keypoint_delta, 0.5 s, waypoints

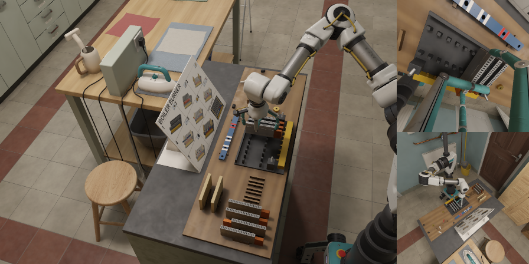R 162 1103 972, 7 99 14, 30 -16 94, 122, tips 0 53 154, 65 36 201, -65 37 201. Base. Camera 1202, -6 74 67, 100 7 0

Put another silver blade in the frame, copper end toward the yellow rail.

R495509482516507549505477513t500500500i495498500m505499501 B500500500
